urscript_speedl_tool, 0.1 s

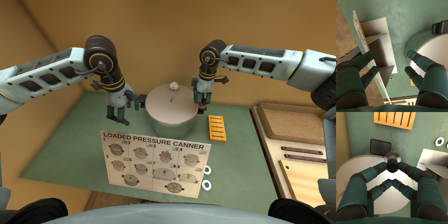R 147 424 386, 1 100 -1, 4 -1 -100, 16, tips 19 -15 131, 19 17 131, -19 6 127, -19 -6 127. L -150 366 267, 0 100 0, 34 0 94, 54, tips 18 35 131, 19 -35 131, -19 -35 131, -19 35 131. Base. Head 0 53. Camera 684, 0 80 60, 100 0 0

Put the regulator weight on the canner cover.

speedl(in_tool([-0.181, -0.075, -0.034, -0.04, -0.01, -1.60]), a=5) # right
rq_move(253) # right
set_thumb([0.000, 0.000, 0.000]) # right
set_index([0.000, 0.000, 0.000]) # right
set_middle([0.000, 0.000, 0.000]) # right
set_ring([0.000, 0.000, 0.000]) # right
speedl(in_tool([0.000, 0.000, 0.000, 0.00, 0.00, 0.00]), a=5) # left
rq_move(130) # left
set_thumb([0.000, 0.000, 0.000]) # left
set_index([0.000, 0.000, 0.000]) # left
set_middle([0.000, 0.000, 0.000]) # left
set_ring([0.000, 0.000, 0.000]) # left
set_base([0.000, 0.000, 0.00])
set_head([0.00, 0.00])
